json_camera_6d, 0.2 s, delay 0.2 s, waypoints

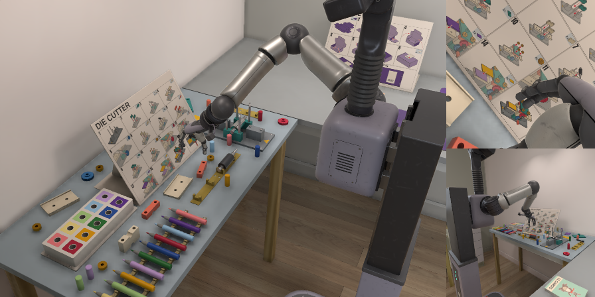R -96 0 1528, -1 79 62, -91 -25 31, 66, tips 12 0 104, 20 79 106, 6 78 105, -8 34 55. Base. Camera 1007, 0 -81 -59
{"arm": {"position": [-0.096, 0.000, 1.528], "rotation": [-0.405, 0.560, -0.723, -0.914, -0.254, 0.315], "gripper": 0.066, "thumb": [0.012, 0.000, 0.104], "index": [0.020, 0.079, 0.106], "middle": [0.006, 0.078, 0.105], "ring": [-0.008, 0.034, 0.055]}, "base": [0.000, 0.000, 0.000]}

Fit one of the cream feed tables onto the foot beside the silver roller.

{"arm": {"position": [-0.135, 0.057, 1.493], "rotation": [-0.387, 0.545, -0.744, -0.922, -0.230, 0.311], "gripper": 0.066, "thumb": [0.012, 0.000, 0.104], "index": [0.020, 0.079, 0.106], "middle": [0.005, 0.079, 0.105], "ring": [-0.008, 0.034, 0.055]}, "base": [0.000, 0.000, 0.000]}
